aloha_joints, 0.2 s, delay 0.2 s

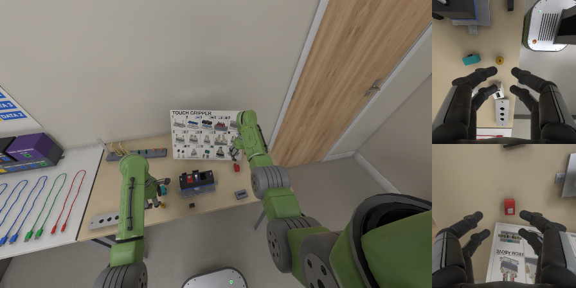R joints 7 26 42 28 140 117 47, 625 -265 113, -1 0 -100, 5 100 0, 62, tips 18 -43 147, 18 34 147, -18 34 147, -18 -34 147. L joints -3 -24 72 61 53 -139 56, 463 180 129, 0 0 -100, -100 0 0, 23, tips 18 19 146, 18 -19 147, -18 -19 147, -18 19 146. Torso joints 822. Base. Camera 112 -17 818, 66 -14 -74, -21 -98 0
[-0.047, -0.425, 1.253, 1.071, 0.929, -2.428, 0.980, 0.18, 0.018, 0.019, 0.146, 0.018, -0.019, 0.147, -0.018, -0.019, 0.147, -0.018, 0.019, 0.146, 0.121, 0.446, 0.730, 0.481, 2.448, 2.049, 0.812, 0.49, 0.018, -0.043, 0.147, 0.018, 0.034, 0.147, -0.018, 0.034, 0.147, -0.018, -0.034, 0.147, 0.822, 0.000, 0.000, 0.000]

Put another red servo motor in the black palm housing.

[-0.046, -0.427, 1.254, 1.071, 0.931, -2.429, 0.981, 0.18, 0.018, 0.020, 0.146, 0.018, -0.019, 0.147, -0.018, -0.019, 0.147, -0.018, 0.019, 0.146, 0.096, 0.542, 0.593, 0.458, 2.512, 1.944, 0.886, 0.25, 0.018, -0.025, 0.146, 0.018, 0.021, 0.146, -0.018, 0.021, 0.146, -0.018, -0.021, 0.146, 0.822, 0.000, 0.000, 0.000]
